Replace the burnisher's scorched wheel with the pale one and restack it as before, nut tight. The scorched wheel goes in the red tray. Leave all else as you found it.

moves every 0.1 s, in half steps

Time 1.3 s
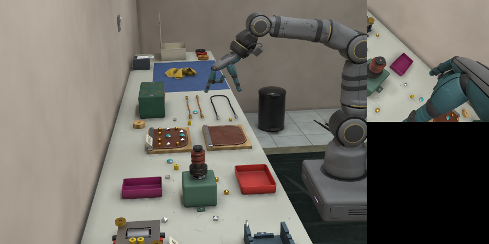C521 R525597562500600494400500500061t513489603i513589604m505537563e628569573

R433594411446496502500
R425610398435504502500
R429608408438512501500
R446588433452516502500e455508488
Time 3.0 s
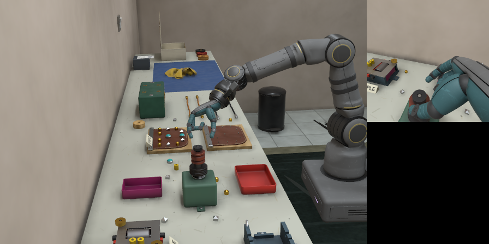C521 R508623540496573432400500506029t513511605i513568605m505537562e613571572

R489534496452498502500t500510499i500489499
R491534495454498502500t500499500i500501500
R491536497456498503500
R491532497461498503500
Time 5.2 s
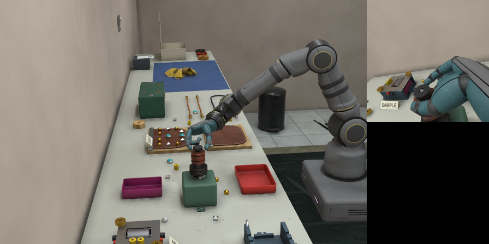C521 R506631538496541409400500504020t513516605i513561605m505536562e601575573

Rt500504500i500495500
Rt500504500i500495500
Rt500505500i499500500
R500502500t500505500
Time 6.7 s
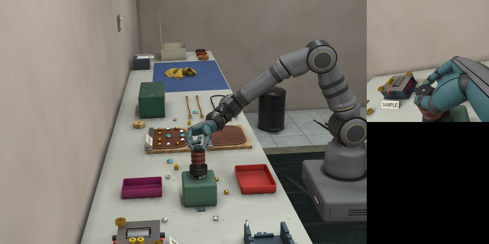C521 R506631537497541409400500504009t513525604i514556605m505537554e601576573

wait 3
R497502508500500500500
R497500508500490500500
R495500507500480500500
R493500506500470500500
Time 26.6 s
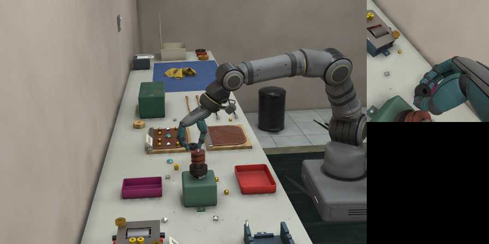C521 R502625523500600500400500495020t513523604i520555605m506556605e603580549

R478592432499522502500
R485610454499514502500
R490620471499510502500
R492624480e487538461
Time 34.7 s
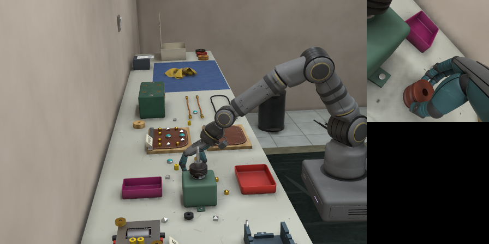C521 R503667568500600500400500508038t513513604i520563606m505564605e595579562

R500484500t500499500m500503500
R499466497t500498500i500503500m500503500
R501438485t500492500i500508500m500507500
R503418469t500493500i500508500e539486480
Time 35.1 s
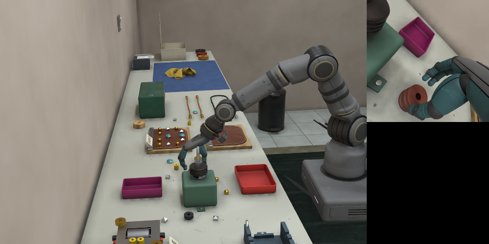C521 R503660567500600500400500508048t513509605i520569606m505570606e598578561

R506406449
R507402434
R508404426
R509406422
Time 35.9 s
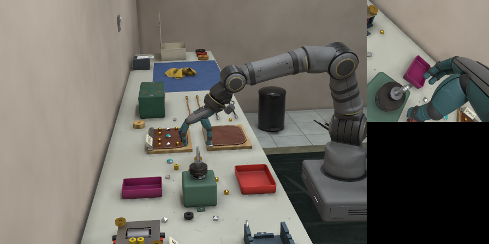C521 R506629541500600500400500508054t513506605i520573606m505572605e609575555

R506538455
R503574480
R501580496
R499566502
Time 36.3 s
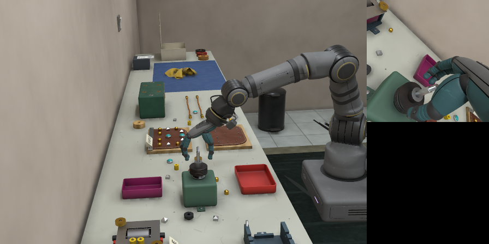C521 R506639537500600500400500508054t513506605i520573606m505572605e608577552

R499538502
hold
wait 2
Rt500504500i500498500m500497500
Rt500506500i500496500m500495500
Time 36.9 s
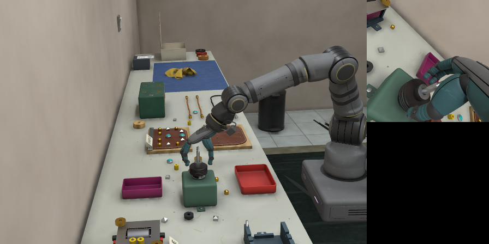C521 R506643537500600500400500508053t513506605i520572606m505572605e607577551

Ri500496500m500495500
Rt500505500i500495500m500495500
Rt500504500i500495500m500495500
Rt500504500i500495500m500495500
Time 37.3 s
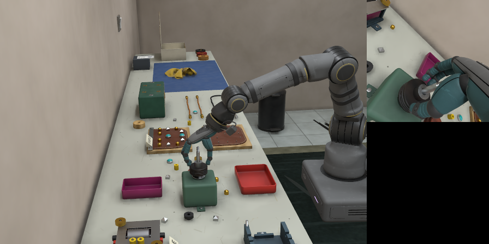C521 R506643537500600500400500508040t513513605i520566606m505565606e607577551

Rt500504500i500495500m500495500
Rt500504500i500494500m500494500
Rt500504500i500494500m500494500
Rt500504500i500494500m500494500
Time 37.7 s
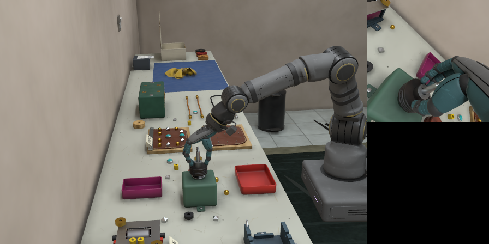C521 R506643537500600500400500508029t513517605i520559606m505558606e607577551

Rt499504500i500494500m500494500
Rt499504500i500494500m500494500
Rt500505500i500494500m500499500
Rt500505500m500500499
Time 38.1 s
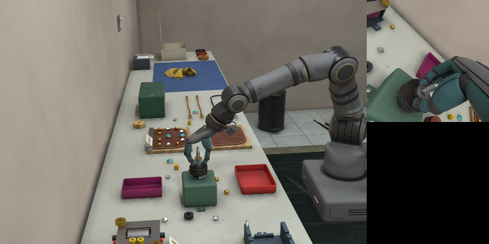C521 R506643537500600500400500508019t513522605i521553606m505553606e607577551

Rt500501500i499497499m500497499
Rt501507498i499495498m500493498
Rt502513496i498492497m500491497
Rt502517495i498491497m500490496
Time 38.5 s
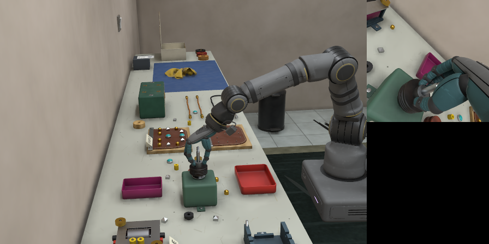C521 R506643537500600500400500508017t513523604i520552606m505553606e607577551

R500500500
R500484500t501515495
R500464500
R500432500
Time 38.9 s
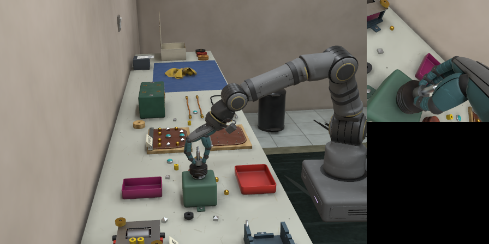C521 R506640537500600500400500508016t513524604i520552605m506552606e608577551

R502408501
R511388500
R524390498
R556430493
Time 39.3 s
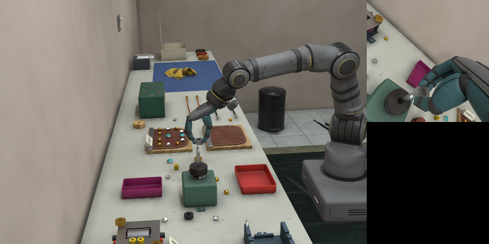C521 R508622537500600500400500508016t513523604i520552605m506552606e610575555

R583480488
R600534483
R597568485
R588590486
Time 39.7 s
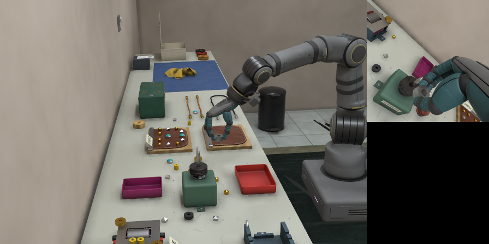C521 R523623534500600499400500508016t513523604i520551605m506552606e620570568

R580600487
R568608489
R557614491
R544620495
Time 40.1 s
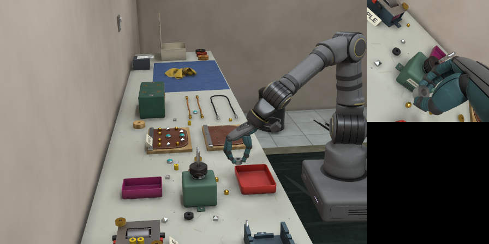C521 R536642532500600500400500508016t513523604i520551605m506552606e623570576

R533624497
R520622497
R511614498e484510415
R506592500
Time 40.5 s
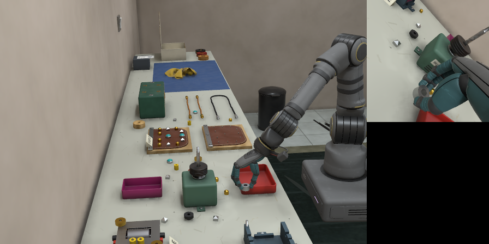C521 R540663531500600500400500508016t513523604i520551605m506552606e620570565

R502564501
R499536502
hold
hold
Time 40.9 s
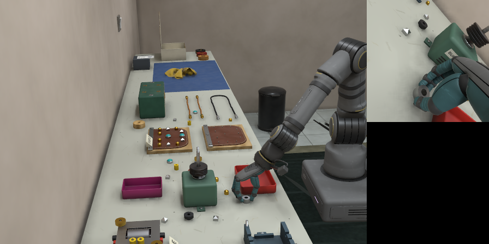C521 R541671531500600500400500508016t513523604i520551605m506552605e619572557

hold
Rt501512497i499495498m499493497
R499500502t500504499i500498499m500498499
Rt500499500i500501500m500501500
R499498502t500499500i500501500m500501500
R500484500t500499500i500502500m500502500
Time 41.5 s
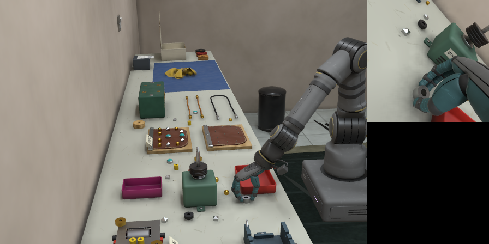C521 R541671531500600500400500508020t512521604i520553605m506554606e619572557

R500462500t500498500i500502500m500502500
R496430500t500495500i500507500m500507500
R493404502t500489500i500512500m500512500
R483386505t500485500i500516500m500516499
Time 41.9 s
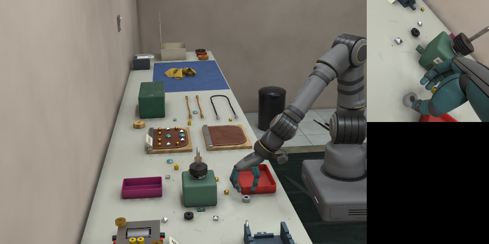C521 R540660531500600499400500508032t512516604i520560605m506561606e621570568

R475380506502502501500t500483500i500518500m500517499
R461380507t500485500i500516500m500515500
R450384509500504500500t501492500
R436390511500506500500
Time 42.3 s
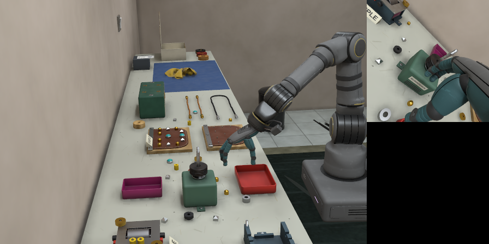C521 R534639532500600500400500509069t512498605i520580606m506580606e622570576

R425398513500506500500
R413408515500506500500
R405420516500506500500
R398456516500506500500e447530395
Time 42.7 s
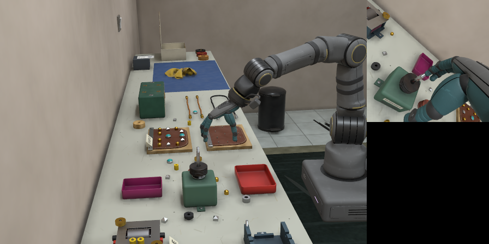C521 R520621535500600500401500514071t513498605i520581605m506581606e619571564

R402500513500506500500
R428558510
R461598507
R488620504
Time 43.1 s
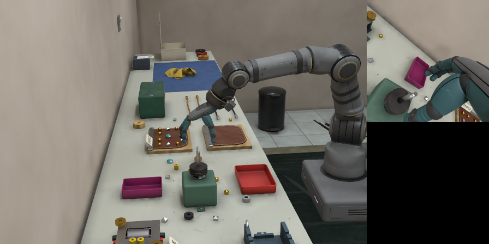C521 R506627537501600500401501516071t513498605i520581605m506581606e609576551

R497618503
R499598502
R502570501
R502540501
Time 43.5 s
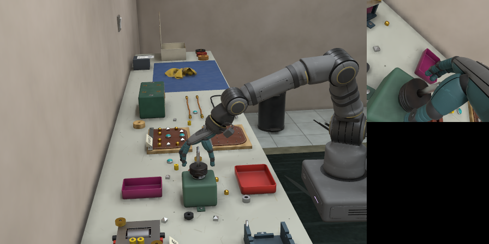C521 R506645537501600500401501516071t513498605i520581605m506581606e607578548

hold
hold
hold
hold
Rt500505500i500496500m500496500
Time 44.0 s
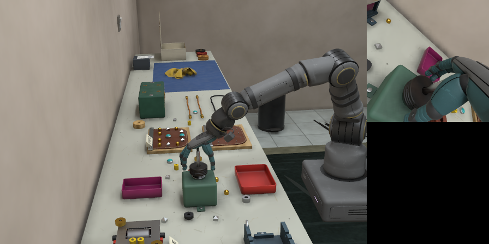C521 R506647537500600500401500516070t513498605i520581605m506581606e607579548

hold
Rt500504500i500496500m500496500
Rt499504500i500496500m500495500
Rt499504500i500496500m500495500
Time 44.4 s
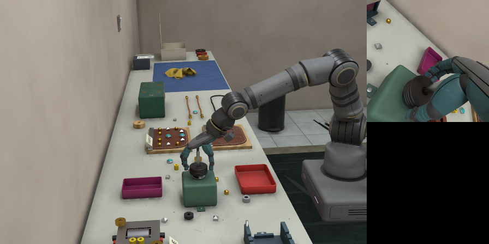C521 R506647537500600500401500516059t513504605i520575605m506575606e607579548

Rt500504500i500496500m500495500
Rt500504500i500496500m500495500
Rt500504500i500496500m500495500
Rt500504500i500495500m500495500
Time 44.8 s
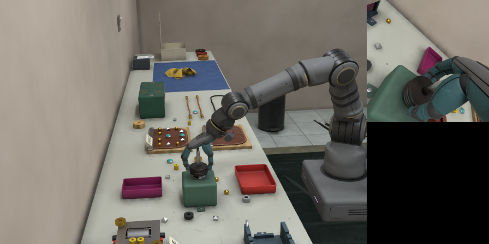C521 R506647537500600500401500516050t513508605i520571605m506570606e607579548

Rt500499500i500495500m500500499
Rt500505500i500498500m500497499
Rt500512499i499496500m499494499
Rt501517498i499493499m499491498
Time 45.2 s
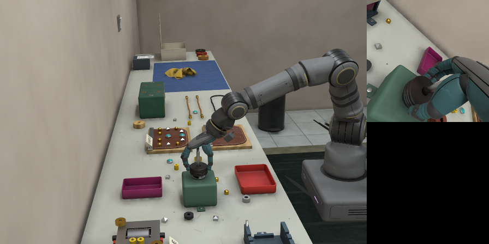C521 R506647537500600500401500516048t513509605i520570606m505569605e607579548

hold
R500492500t501517498i499491499m500489498
R500474500
R500446500
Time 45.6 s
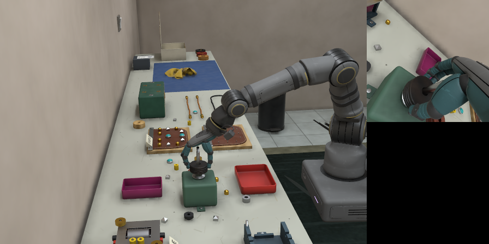C521 R506644537501600500401501516047t513510605i520569605m505569605e607578548

R500416500
R502392501501502503500
R501378503
R520390509500508500500
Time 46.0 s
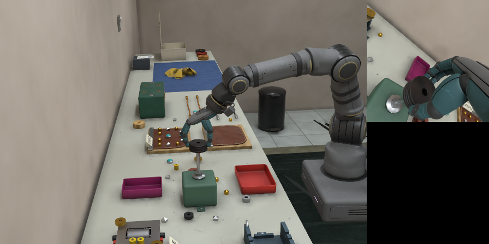C521 R506625537499600500401499517047t513509605i520569605m505569605e609576551

R547416524500520500500
R575462538500532500500
R592512546500540500500
R595554550501542498500
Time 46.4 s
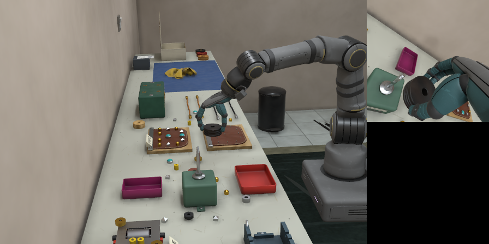C521 R519619543499600500407499536047t513509605i520569605m505569605e618571561

R593578549501540498500
R592588546501538498500
R590590544500538500500e505506602
R587590543500538500500e507508575
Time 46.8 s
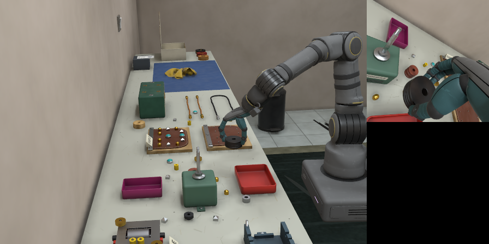C521 R535634551500600500418500557047t513509605i520569605m505569605e621570581

R583592541500536500500t499517497e509508552
R575596538501532498500e509504527
R567598533501528498500e506500507
R550590525501522498500
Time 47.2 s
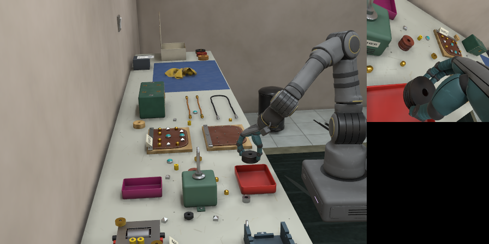C521 R548650558500600500430500571047t512509604i520569605m505569605e623571588

R532572516500514500500
R516548508
R507526505
hold
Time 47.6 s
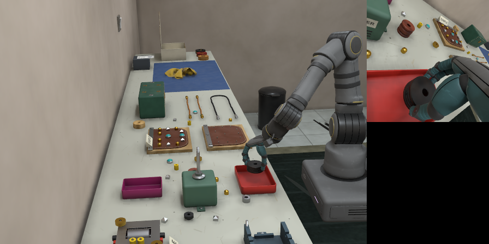C521 R551658559499600500433500574047t511509604i520568605m505569605e623570584

hold
Rt502517498m500491498
hold
R498508499
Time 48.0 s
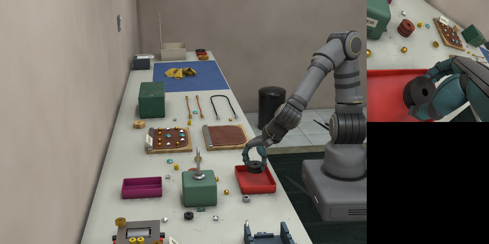C521 R551658559499600500433500574047t512509604i520569605m505569605e623570584

R498518499501500498500
R498534499
R497546501
R497550501
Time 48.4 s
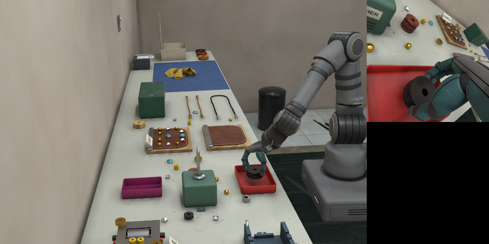C521 R551664559500600500433500574047t512509604i520569605m505568605e622570578

R497544501
R497530501
R497516501
hold
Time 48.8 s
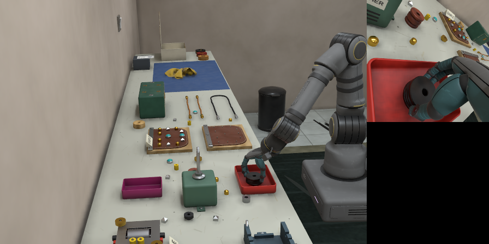C521 R551669559500600500433500574047t512509604i520569605m505568605e621570570

R500504500
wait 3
Rt500513499i499494500m500493499
R500500500t500504500i500498500m500498500
Rt500499500i500501500m500501500
R500498500t500499500i500501500m500501500
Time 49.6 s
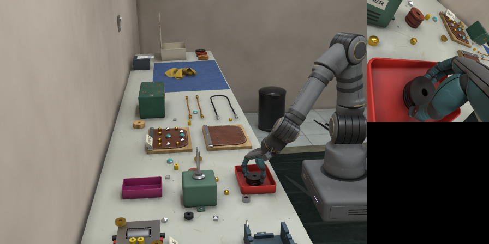C521 R551669559500600500433500574049t512508604i520569605m505569605e621570571

R497482501t500499500i500502500m500502500
R494462504t500498500i500503500m500502500
R475444516497504503500t500495500i500505500m500505500
R448440530493508508500t500491500i500510500m500510500e503502550
